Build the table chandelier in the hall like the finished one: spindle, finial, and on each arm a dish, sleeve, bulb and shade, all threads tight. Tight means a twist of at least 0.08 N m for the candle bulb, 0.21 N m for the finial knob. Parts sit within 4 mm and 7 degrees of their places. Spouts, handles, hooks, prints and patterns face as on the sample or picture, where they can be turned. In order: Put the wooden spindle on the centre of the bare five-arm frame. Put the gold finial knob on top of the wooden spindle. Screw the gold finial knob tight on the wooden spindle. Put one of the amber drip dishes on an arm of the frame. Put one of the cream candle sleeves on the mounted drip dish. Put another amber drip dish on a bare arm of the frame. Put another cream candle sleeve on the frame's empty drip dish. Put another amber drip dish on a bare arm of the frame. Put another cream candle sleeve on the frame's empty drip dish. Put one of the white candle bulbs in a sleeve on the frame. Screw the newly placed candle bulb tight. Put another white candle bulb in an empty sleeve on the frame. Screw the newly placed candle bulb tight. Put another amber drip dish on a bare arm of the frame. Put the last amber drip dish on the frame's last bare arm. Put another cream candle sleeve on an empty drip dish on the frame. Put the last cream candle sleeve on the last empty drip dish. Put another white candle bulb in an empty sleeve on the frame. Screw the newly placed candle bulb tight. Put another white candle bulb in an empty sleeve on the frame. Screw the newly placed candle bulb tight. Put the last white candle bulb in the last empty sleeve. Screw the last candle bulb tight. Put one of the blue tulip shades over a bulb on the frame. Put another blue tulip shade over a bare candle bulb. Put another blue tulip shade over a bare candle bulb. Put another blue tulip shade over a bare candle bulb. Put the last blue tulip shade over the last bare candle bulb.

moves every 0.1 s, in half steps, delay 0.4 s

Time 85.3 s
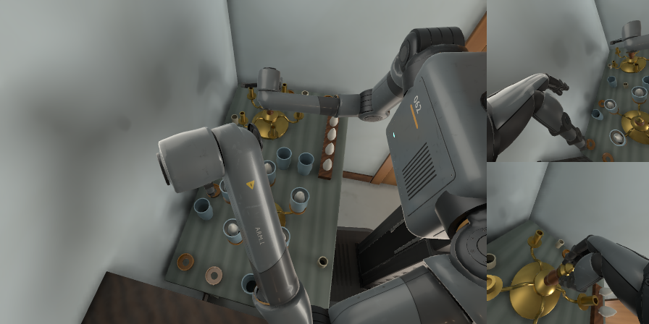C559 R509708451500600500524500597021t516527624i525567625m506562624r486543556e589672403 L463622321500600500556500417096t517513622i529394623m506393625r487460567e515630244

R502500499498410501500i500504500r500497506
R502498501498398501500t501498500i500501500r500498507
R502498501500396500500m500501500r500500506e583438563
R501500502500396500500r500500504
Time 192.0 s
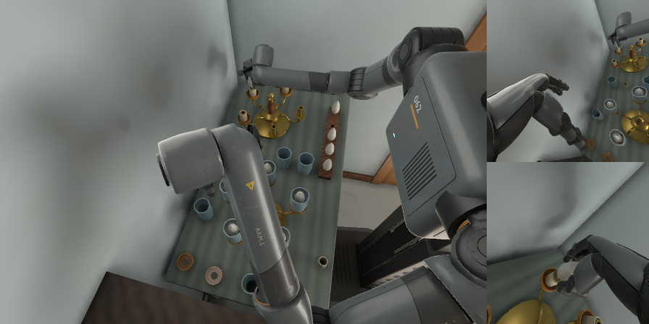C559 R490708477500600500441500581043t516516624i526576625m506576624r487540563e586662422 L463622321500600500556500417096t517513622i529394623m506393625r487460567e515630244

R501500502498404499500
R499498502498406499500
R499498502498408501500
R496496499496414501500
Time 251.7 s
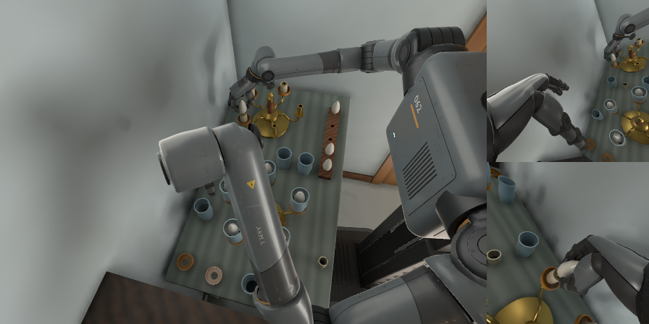C559 R480708441501600500400501499027t516526623i526570625m506568624r487540559e593656429 L463622321500600500556500417096t517513622i529394623m506393625r487460567e515630244

R499500498502610501500
R498500499502610499500e411514436
R498498499502600499500
R498498501502582499500
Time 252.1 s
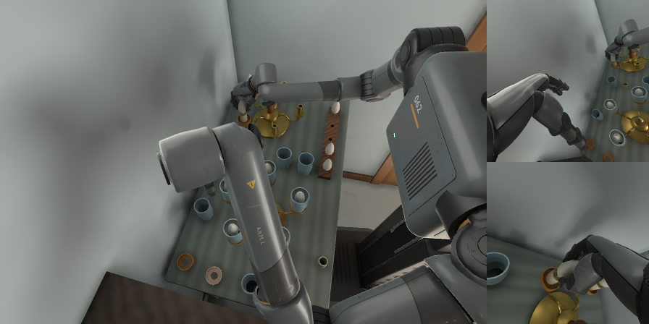C559 R480708441500600499438501579026t516525623i526569624m506567624r487541558e585669410 L463622321500600500556500417096t517513622i529394623m506393625r487460567e515630244

R500498500502552499500
R500498500502522499500
hold
Rt503512497i499493498m500497498r500501499
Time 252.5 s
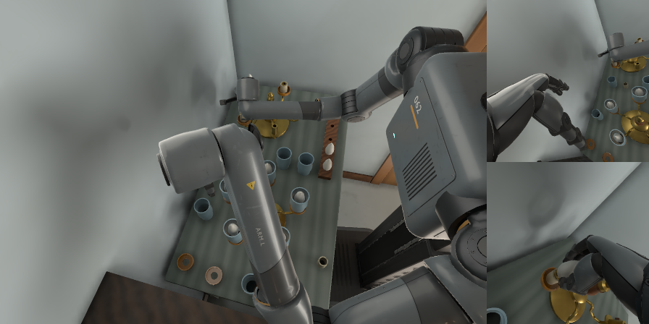C559 R480708440499600499507501600026t516525623i526569624m506567624r487542557e567670399 L463622321500600500556500417096t517513622i529394623m506393625r487460567e515630244

Rt502510498i500494499m500497499
Rt501505499i500497499m500499499
R500498500500496500500t499500500i500500501m500500501r500499501
R500498500500490500500t500499500i500501500m500501500
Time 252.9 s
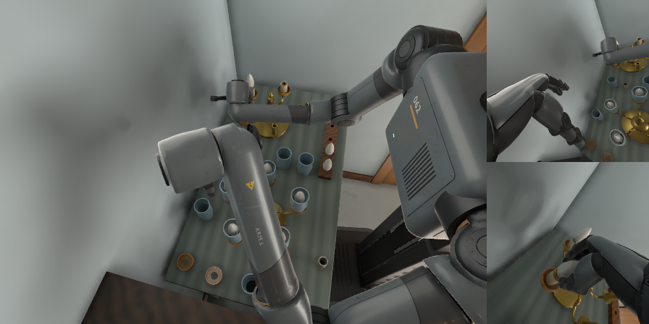C559 R480708440500600500516500599026t516525623i526569624m506567624r487542557e564669397 L463622321500600500556500417096t517513622i529394623m506393625r487460567e515630244

R500500500500488500500t500499500i500501500m500502500
R500500500500474500500t500498500i500502500m500502500
R501500502499452498500t500497500i500503500m500503500
R501500502499426498500t500494500i500505500m500506500r500499504e568502541
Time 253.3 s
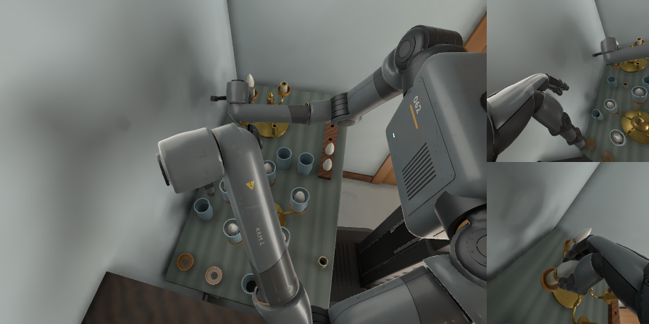C559 R480708440500600500513500599029t516524623i526571625m506568624r487542557e565670398 L463622321500600500556500417096t517513622i529394623m506393625r487460567e515630244

R502500499500406500500t501495500m500506500r500499505
R502500501500396500500r500499506
R502500501498392501500r500499505e576472574
R500500500498392501500r500500504
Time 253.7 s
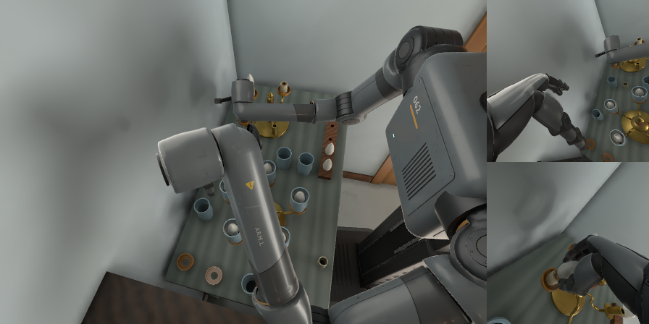C559 R480708441501600500477500597037t516520623i526574625m506572624r487541558e574670403 L463622320500600500556500417096t517513622i529394623m506393625r487460567e515630244

R498500499498392501500
R498498501498394501500
R501498502498396501500
R501500502498398499500
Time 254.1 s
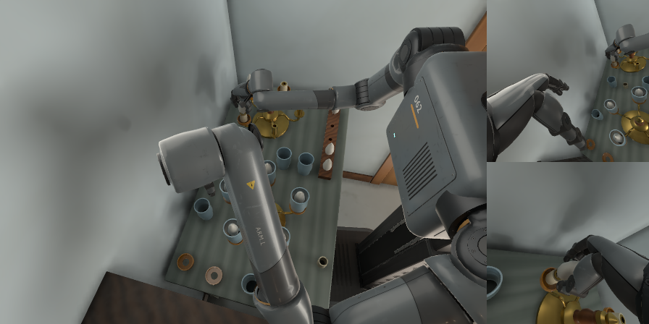C559 R480708441501600501414500551043t517517623i526576625m506576624r487540565e590665418 L463622321500600500556500417096t517513622i529394623m506393625r487460567e515630244

R499498502498398499500e446446543
R496496501498396499500
R497496497498394499500
R497494497498400499500
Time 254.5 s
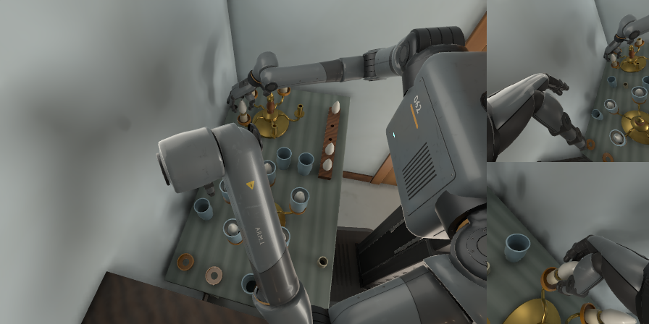C559 R480709440501600501403501474043t517517623i526576625m506576624r487541566e590649435 L463622321500600500556500417096t517513622i529394623m506393625r487460567e515630244

R498496499496416499500
R499496498498442499500
R501496498499472498500
R502498499
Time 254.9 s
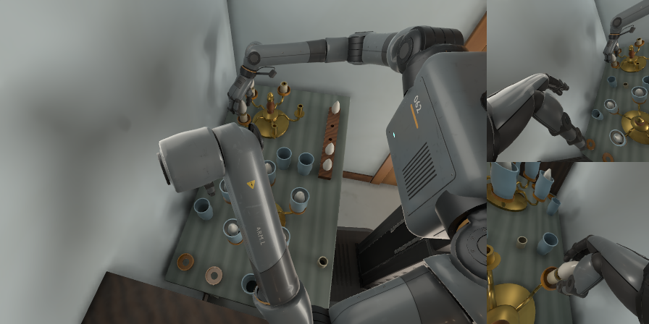C559 R480708440500600502442501419043t517517623i526576625m506576624r487541566e572643437 L463622321500600500556500417096t517513622i529394623m506393625r487460567e515630244

hold
hold
R500500500500504500500t500505500i499494500m500495500
R500500500500508500500t500511500i499489500m500490500
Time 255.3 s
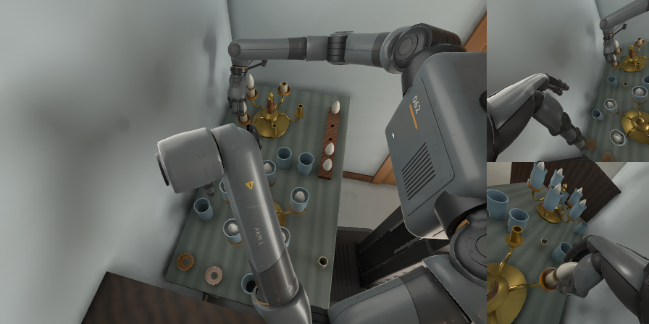C559 R480708440500600500474500403043t517517623i526576625m506576624r487541566e563641435 L463622321500600500556500417096t517513622i529394623m506393625r487460567e515630244

R500500500500508500500t500512500i499488500m500488500
R500498500500512500500t500499500i499494500m500495500
R499498498500532500500t500501499i500497499m500500499
R500500500501556502500t501508498i500496498m500499499
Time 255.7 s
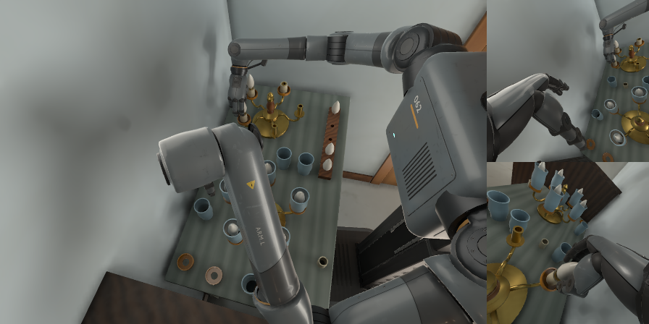C559 R480708440500600500471500404033t517522624i526571625m506571624r487541566e564641435 L463622321500600500556500417096t517513622i529394623m506393625r487460567e515630244

R501500502501582502500t502515497i500494498m500496498r500500497
R503500503501600502500t502516497i499493498m500495499
R502500499501604502500t502516497i499491498m500494499r500500497e587536485
R502500499501604502500t501514497m500494498r500500497e568554461
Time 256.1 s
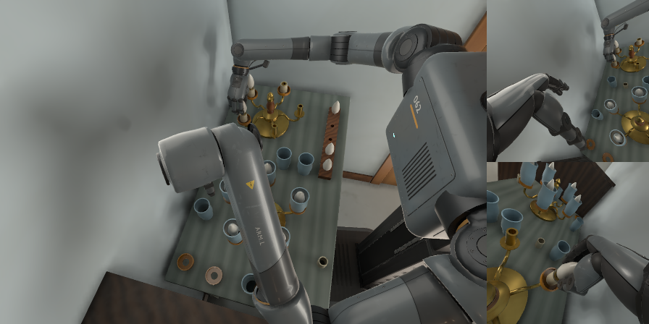C559 R480708440501600500454501411029t516522624i525567625m506567624r487541566e571643437 L463622321500600500556500417096t517513622i529394623m506393625r487460567e515630244

R500500500499604502500
R499500498501604502500r500500497
R501500498502606501500
R500500500502608499500t503514497r500501497
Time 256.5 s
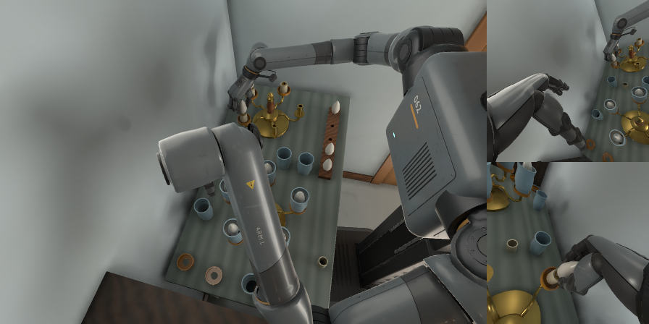C559 R480708441501600500407501464026t516525623i525568625m506567624r487541563e589650434 L463621321500600500556500417096t517513622i529394623m506393625r487460567e515630244

R500500500500610500500
R502500499502610499500
R501500498502610499500r500501498
R499500498502610499500
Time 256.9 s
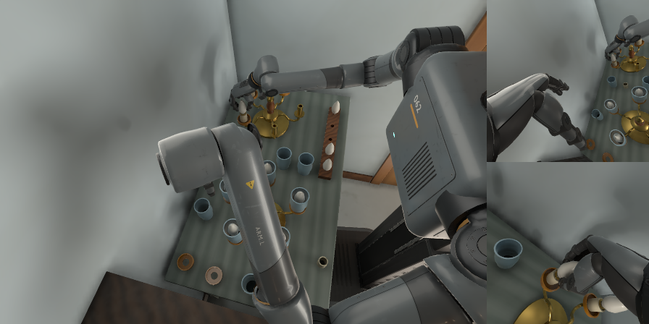C559 R480708441500600500409500542026t516525623i525568625m506567624r487541560e591664419 L463622321500600500556500417096t517513622i529394623m506393625r487460567e515630244

R499500498501596498500
R499498498501576498500
R501498498501546498500
hold
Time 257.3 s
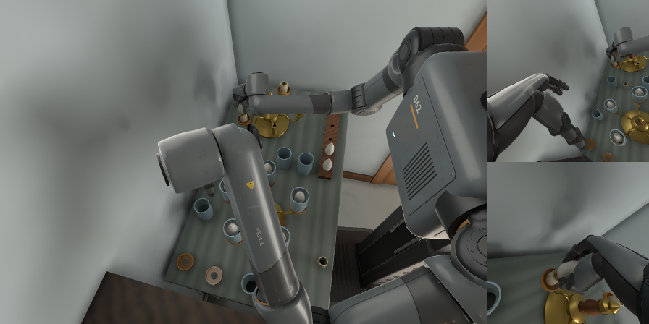C559 R480708441498600499479500598026t517524624i525567625m506566624r486542557e575671402 L463622321500600500556500417096t517513622i529394623m506393625r487460567e515630244

R501498498
R501498498499500498500
Rt501512497i499492498m500495498
R499498498500498500500t500505499i500497499m500498499
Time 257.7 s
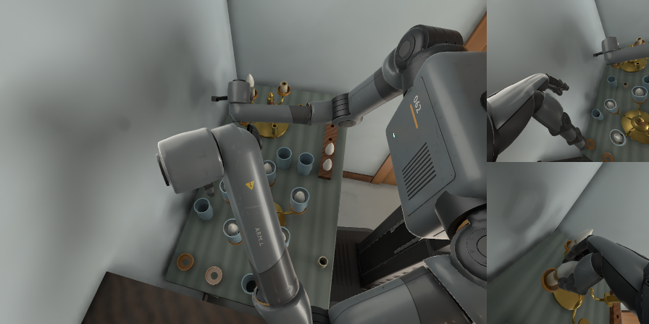C559 R480709441499600500516500599026t517524624i525567625m506566624r486542556e565669396 L463622321500600500556500417096t517513622i529394623m506393625r487460567e515630244

R498498499500496500500t500499500i500501500m500501500
R498498499500492500500t500499500i500501500m500501500
R498498499502486499500t500498500i500501500m500502500
R500500500500468500500t500498500i500502500m500502500e531506520
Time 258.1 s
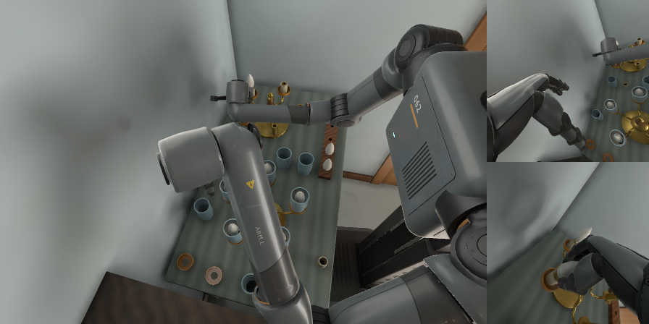C559 R480709441500600500516500599026t517524624i525568625m506566624r486542556e564669396 L463622321500600500556500417096t517513622i529394623m506393625r487460567e515630244

R500502500499446498500t500496500i500505500m500504500r500500501
R502500499499422498500t500494500i501508500m500508500r500499505
R502500499500404500500t500496500i501505499m500506500
R502500499498396501500r500499505e585486565
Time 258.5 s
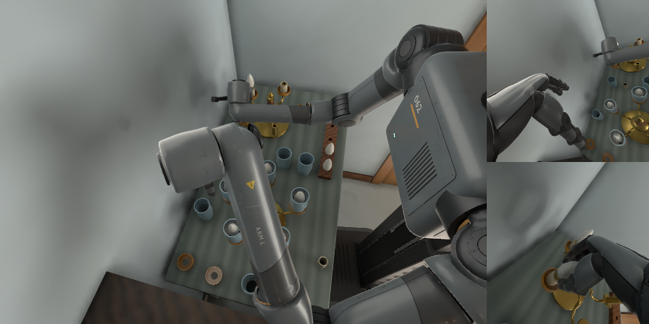C559 R480708441500600500506500600031t516522624i526570625m506569624r486542556e568670399 L463622321500600500556500417096t517513622i529394623m506393625r487460567e515630244

R502500499498392501500r500499505
R502500499498392501500r500499505
R501498502498392501500
R501498502498394501500
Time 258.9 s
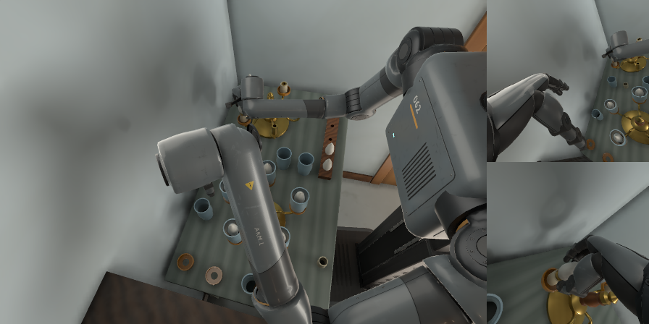C559 R480709440501600500447500585043t516517624i526576625m506576624r487541561e584669409 L463622321500600500556500417096t517513622i529394623m506393625r487460567e515630244

R502500501498396501500
R502500501498398499500
R499498502498400499500e443448541
R499496502498396499500
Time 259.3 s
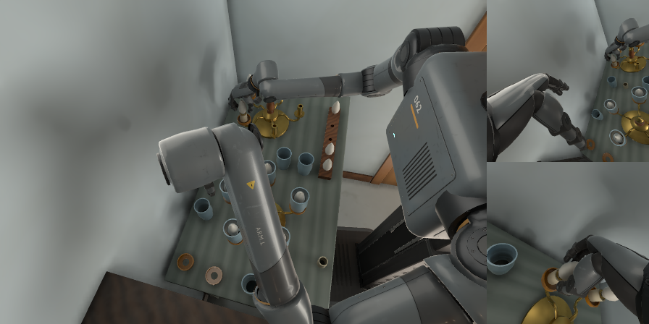C559 R480708440501600501402500519043t516517624i526577624m506576624r487540566e592657428 L463622321500600500556500417096t517513622i529394623m506393625r487460567e515630244

R498494501498392501500
R498494501498402501500
R498496499498422499500
R499496498498450499500
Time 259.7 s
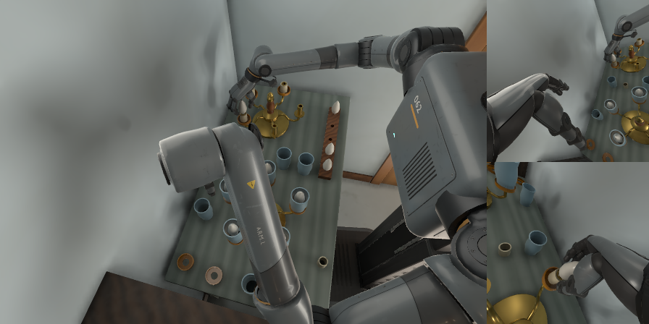C559 R480709440501600501423501436043t516517624i526577624m506576624r487540566e582646438 L463622321500600500556500417096t517513622i529394623m506393625r487460567e515630244

R502496499499478498500
hold
hold
R500500500
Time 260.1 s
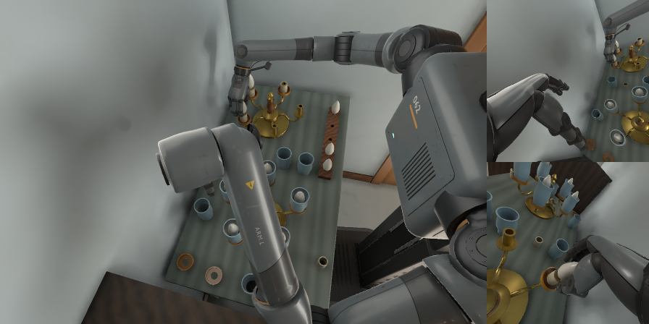C559 R480709440499600500471500404043t516517624i526577624m506576624r487540566e564642435 L463622321500600500556500417096t517513622i529394623m506393625r487460567e515630244

hold
hold
R498502499
hold
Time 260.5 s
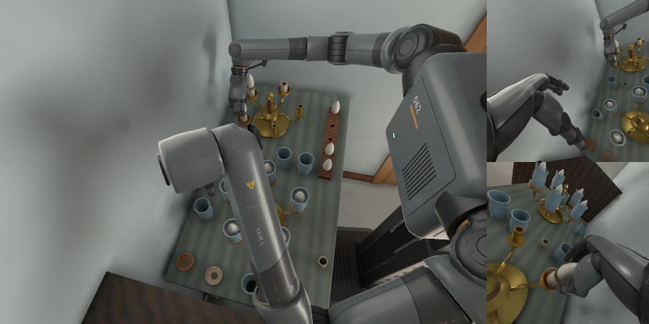C559 R480708440500600500474500404043t516517624i526577624m506576624r487540566e563641435 L463622321500600500556500417096t517513622i529394623m506393625r487460567e515630244

hold
Rt500501500
R502500499500504500500t500507500i499495500m500494500
R502500499500506500500t500512500i499489500m500489500
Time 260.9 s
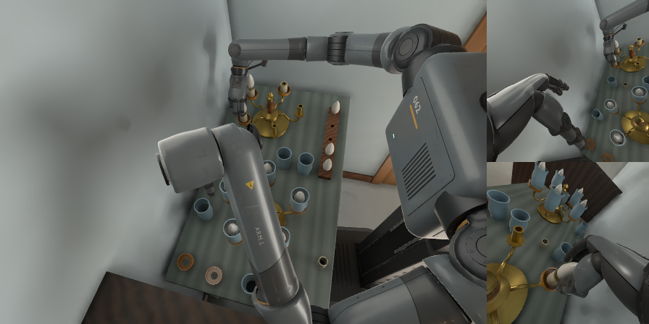C559 R480709440500600500474500404043t516517624i526577624m506576624r487540566e563641435 L463622321500600500556500417096t517513622i529394623m506393625r487460567e515630244

R501500502500508500500t500512500i499489500m500488500
R498498501500512500500t501501499i500502500m500501500
R499498498500532500500t501504498i500503500m500502499r500500499
R499500498501556502500t501509497i500500499m500500498r500500497
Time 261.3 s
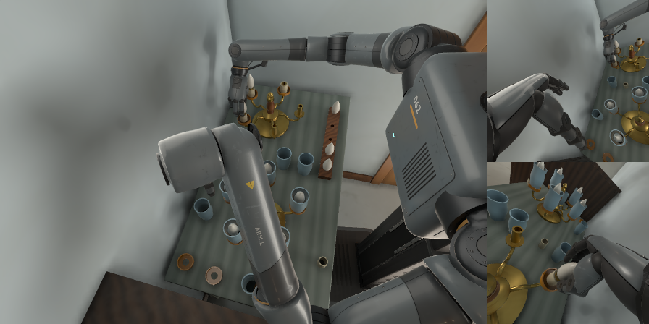C559 R480709440500600500470500404029t516523624i526569624m506568625r487540566e564642435 L463622321500600500556500417096t517513622i529394623m506393625r487460567e515630244

R501500498501580502500t501512497i500497499m500497498
R501500498500598500500r500500497
R501498496501604502500t502512498i500496500m500496500r500500497
R500498494501602504500t502510498i500495499r500500497e570530482
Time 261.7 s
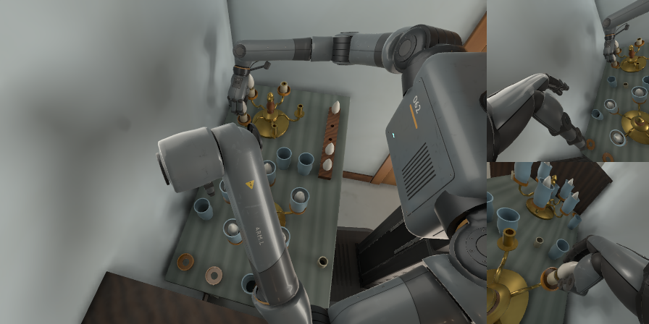C559 R480709441501600501442501419028t516524623i526570624m506568623r487540564e572643437 L463622321500600500556500417096t517513622i529394623m506393625r487460567e515630244

R498498494499600504500i500494499m500495499r500500497
R496498495501602502500t503511498m500494498r500500497e527570436
R497498497501606502500t505511498
R497498497501610502500t506512498r500501498
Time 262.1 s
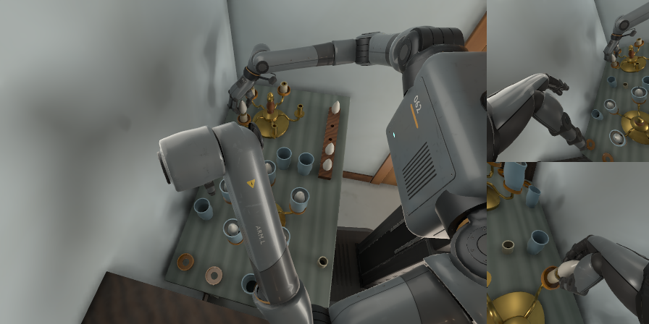C559 R480709441501600501404501473026t515526623i526570624m506568624r487540561e589648436 L464621321500600500556500417096t517513622i529394623m506393625r487460567e515630244

R494498495502610501500
R494498495504610501500
R495498497504612501500t506512497m500497499r500501499
R493496496502610501500e404512436
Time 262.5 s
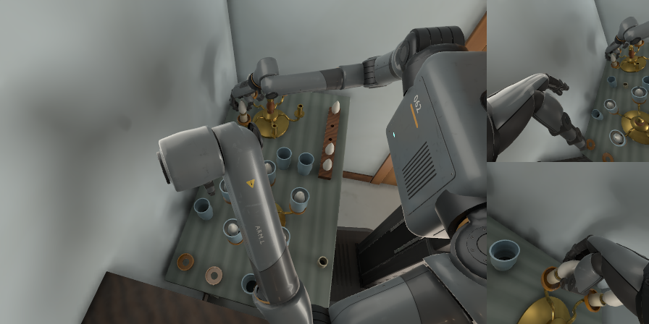C559 R480709441501600499413501549025t513526623i526569624m506566623r487541558e591663421 L463622321500600500556500417096t517513622i529394623m506393625r487460567e515630244

R493496496502598499500
R493496498502580499500t507513497r500501500
R494496500502550499500
R498496501
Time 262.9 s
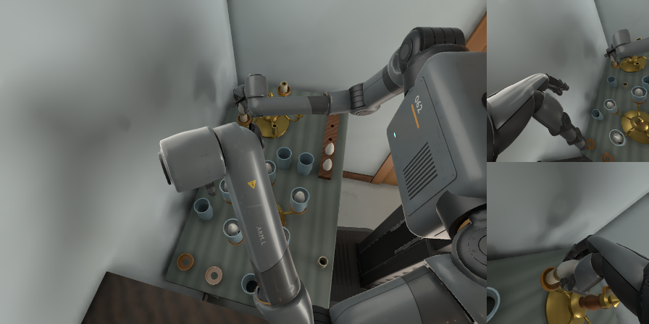C559 R480709441499600499486501599026t513526623i526569624m506566623r487542557e576670405 L464621321500600500556500417096t517513622i529394623m506393625r487460567e515630244

Rt504512497m500493498
hold
hold
L500500500
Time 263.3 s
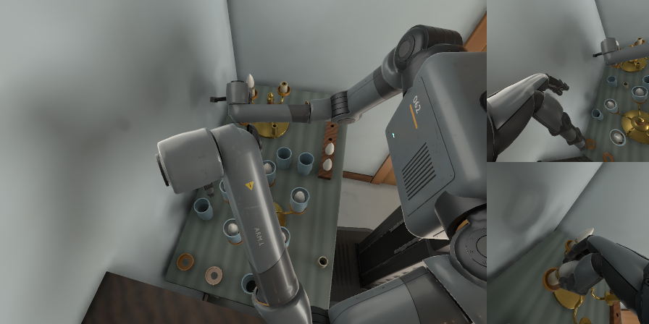C559 R479709440500600500516500599026t516526623i525568624m506569624r486543557e564669399 L463622320500600500556500417096t517513622i529394623m506393625r487460567e515630244

R501496502500502500500t503508499i500498500m500496499
R500494500t501502500i500499500m500499500
R500492500t500499500i500501500m500501500
R500486500i500502500m500501500
R502476499t500499500i500502500m500502500
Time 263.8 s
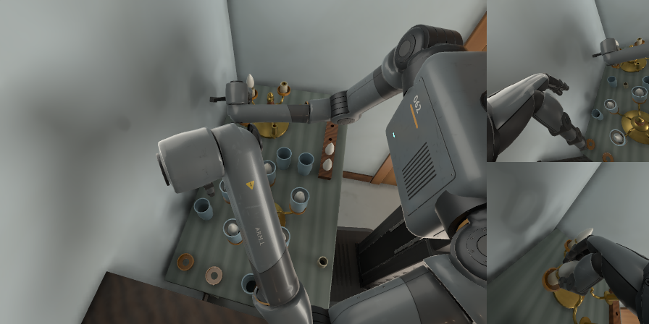C559 R479709440500600500516500599027t516525623i525568624m506569624r486543557e564669399 L463622321500600500556500417096t517513622i529394623m506393625r487460567e515630244

R502458499t500499500i500503500m500502500
R501438498500496500500t500493500i501507500m500507500r500499502
R500418492499484498500t500491500i501509500m500509500r500498506e499494517
R500416485499470498500t501492500r500497507e509496524
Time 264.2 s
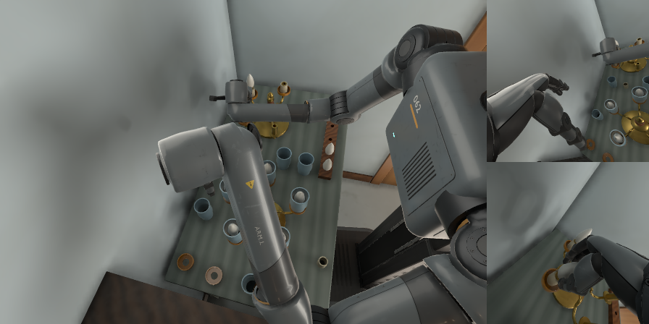C559 R480706441500600500516500599031t516523623i526570624m506570624r486543557e564668399 L463622321500600500556500417096t517513622i529394623m506393625r487460567e515630244

R500436479500454500500r500499506
R500458473499440498500r500500504
R500470471499436498500
R498474473500436500500
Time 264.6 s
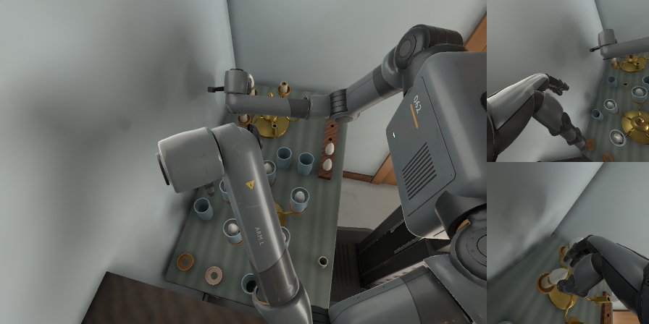C559 R479690439500600500504500600048t516515623i526579624m506579625r487541562e564667402 L463622321500600500556500417096t517513622i529394623m506393625r487460567e515630244

R498474473498436501500r500500501
R498474471498434501500e536494531
R500474471500436500500e532490532
R500474473500436500500e527488530
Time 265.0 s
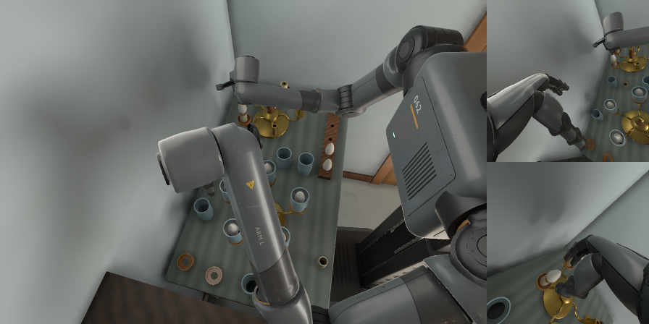C559 R479683434500600500464500593050t517513623i527580624m506580625r487541566e573668407 L463622321500600500556500417096t517513622i529394623m506393625r487460567e515630244

R498474473498436501500
R498474473498438499500
R499474475499440498500
R500480477500448500500
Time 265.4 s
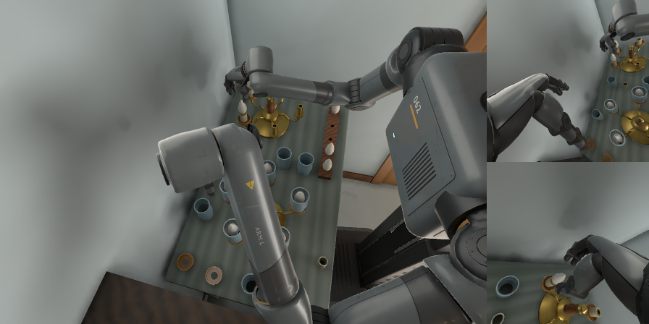C559 R479677427500600501424500565050t517513623i527580624m506580625r487541567e580667414 L463622321500600500556500417096t517513622i529394623m506393625r487460567e515630244

R500486485498466501500
R500490492498480501500
R499494496500488500500
R499498498
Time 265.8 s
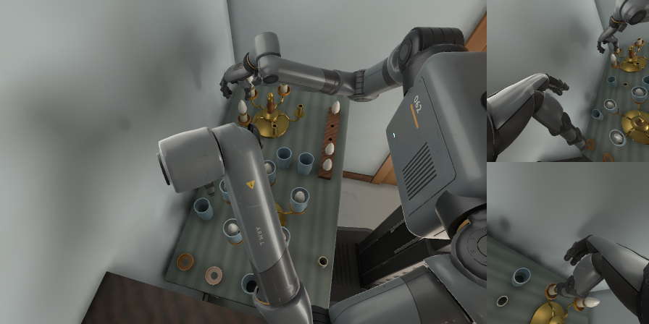C559 R479671421500600501402500519050t517513623i527580624m506580625r487541567e582663419 L463622321500600500556500417096t517513622i529394623m506393625r487460567e515630244

hold
hold
hold
hold
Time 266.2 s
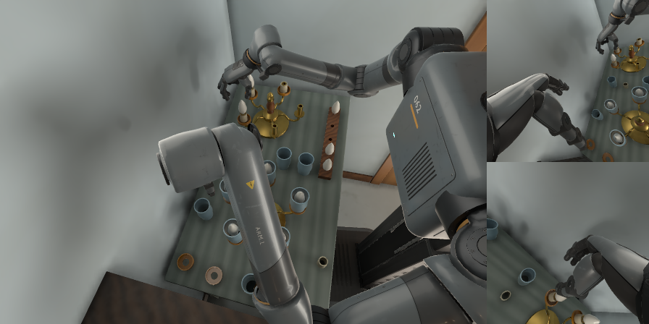C559 R479669420500600500400500509050t517513623i527580624m506580625r487541567e582662420 L463622321500600500556500417096t517513622i529394623m506393625r487460567e515630244

R502500499
hold
R502498499
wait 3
B495500497
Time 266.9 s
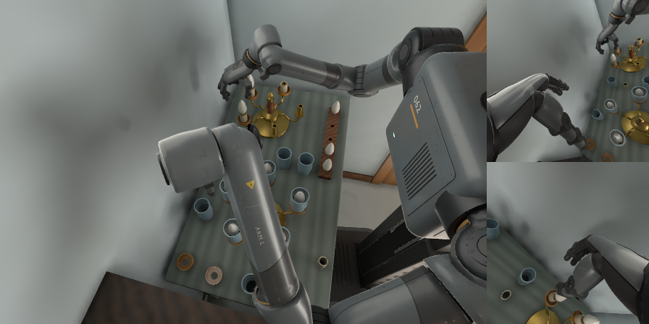C559 R479669420500600500400500509050t517513623i527580624m506580625r487541567e582663420 L463622321500600500556500417096t517513622i529394623m506393625r487460567e515630244

B485500489
B472501478
R513496502 B460501467
B449502460
L518492503 B442503456
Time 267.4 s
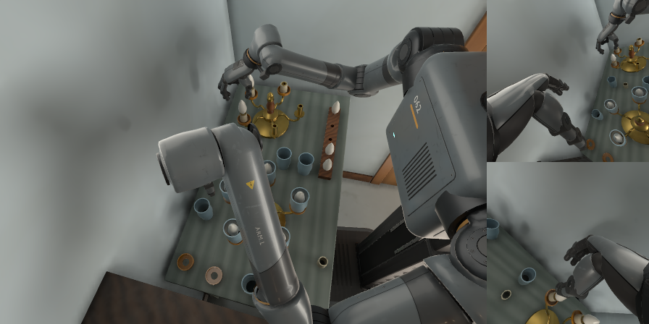C559 R481670420501600500400501510050t517513623i527580624m506580625r487541567e586663420 L464622321501600500555500417096t517513622i529394623m506393625r487460567e518630244

R508496500 B440503454
B439503456
B442503459
B449502463
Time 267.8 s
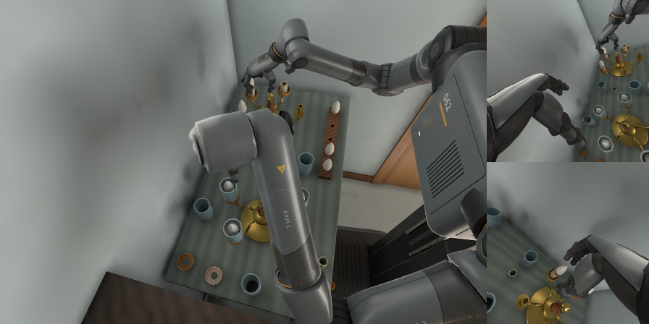C559 R516670431500600500402500521051t517513623i527580624m506580625r487541567e618663419 L488622335500600500545500411096t517513622i529394623m506393625r487460567e530630252

L498500499 B459502471
B469501479
R490504501 B482501488
R487504500 L487506500 B496501497
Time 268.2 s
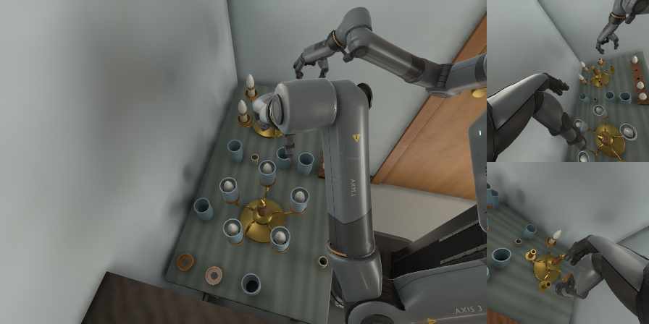C559 R552669438500600500405500532051t517513623i527580624m506580625r487541567e656663413 L513621345500600500534500406096t517513622i529394623m506393625r487460567e547630259

B509501497
B522500490
B534500481
B544499475
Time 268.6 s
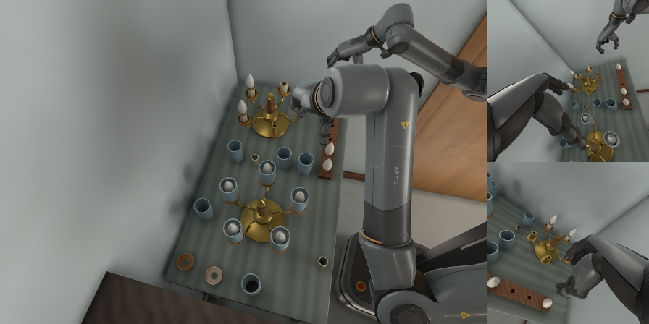C559 R571669439499600500407499538051t517513623i527580624m506580625r487541567e668663409 L527621349499600500529500404096t517513622i529394623m506393625r487460567e553630260

B551499472
B557499470
R499502502 L497502503 B559499471
L498500501 B559498471
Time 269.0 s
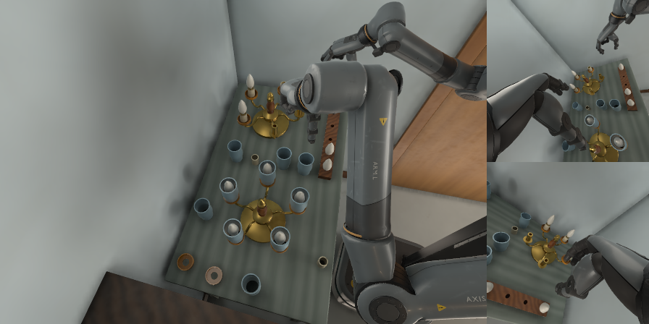C559 R562669447500600501409500541051t517513623i527580624m506580625r487541567e659663414 L515621358500600500525500403096t517513622i529394623m506393625r487460567e538630269

B555498472
B550499475
B541499481
R503496497 B531499485
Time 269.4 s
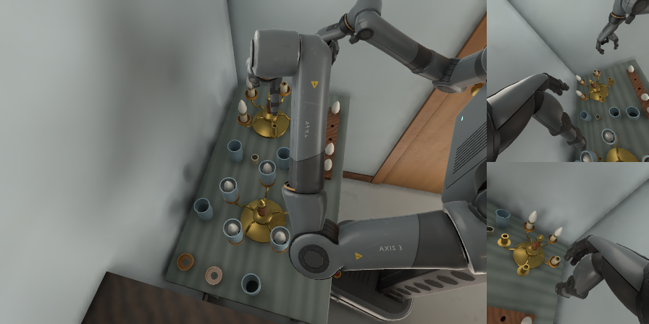C559 R552670464500600500412500548051t517513623i527580624m506580625r487541567e645663424 L498622379500600500518500402096t517513622i529394623m506393625r487460567e512630291

L506496492 B519499490
hold
hold
L508494491
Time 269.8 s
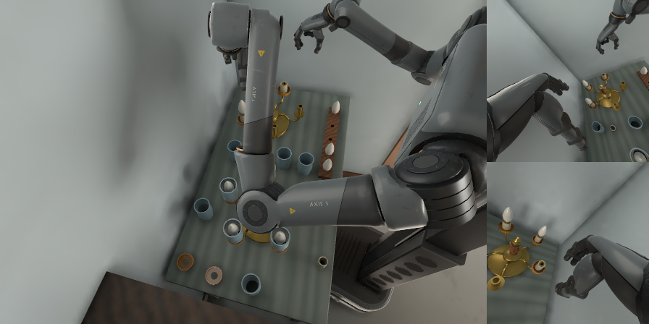C559 R544670481500600500416500555051t517513623i527580624m506580625r487541567e636663432 L483622401500600499510499401096t517513622i529394623m506393625r487460567e494630308

hold
hold
hold
hold
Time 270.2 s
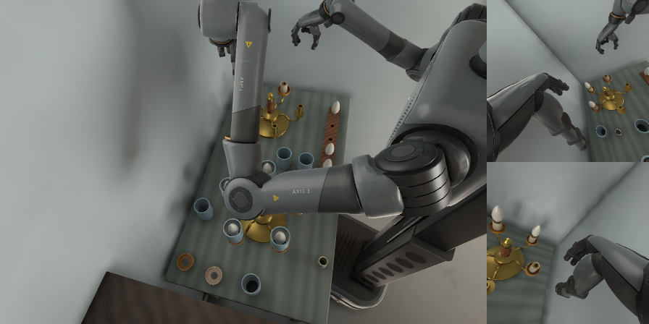C559 R544669481500600500417500555051t517513623i527580624m506580625r487541567e635663433 L483621401500600500510500400096t517513622i529394623m506393625r487460567e492630309

hold
hold
R501498498
B500500500
